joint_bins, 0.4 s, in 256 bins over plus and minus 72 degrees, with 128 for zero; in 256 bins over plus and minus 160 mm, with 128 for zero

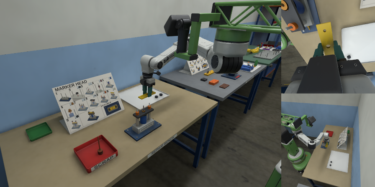R joints 29 96 -106 129 85 -74 1, 719 179 977, 0 0 -100, 99 15 0, 35. Torso joints 464. Base. Camera -83 773 1484, 74 -50 -45, -56 -83 0

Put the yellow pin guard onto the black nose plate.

111 128 134 137 130 123 154 0 129 128 128 128
